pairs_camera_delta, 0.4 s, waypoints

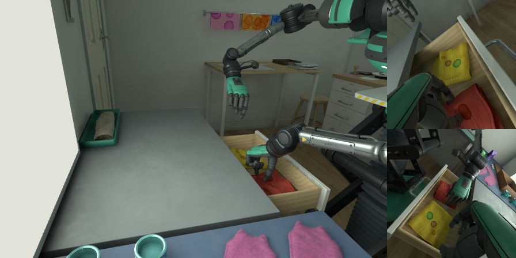R 177 -62 915, -3 92 39, 22 39 -90, 22, tips 15 22 124, 15 73 126, 7 44 74, -10 40 66, -21 39 59. L 224 150 781, -2 91 41, 40 38 -84, 17, tips 15 -25 124, 15 -69 125, 7 -43 74, -10 -40 66, -21 -39 60. Base. Camera 1089, 2 -92 -39

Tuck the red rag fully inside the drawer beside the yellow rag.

R: position x=+0 y=+0 z=+0 grip=-1 thumb thumb_x=+0 thumb_y=+0 thumb_z=+0 index index_x=+0 index_y=+0 index_z=+0 middle middle_x=+0 middle_y=+0 middle_z=+0 ring ring_x=+0 ring_y=+0 ring_z=+0 little little_x=+0 little_y=+0 little_z=+0 | L: position x=+0 y=+7 z=+3 grip=+1 thumb thumb_x=+0 thumb_y=+0 thumb_z=+0 index index_x=+0 index_y=+0 index_z=+0 middle middle_x=+0 middle_y=+0 middle_z=+0 ring ring_x=-1 ring_y=+0 ring_z=+0 little little_x=+0 little_y=+0 little_z=+0 | base forward=+0 left=+0 turn_left=+0.0
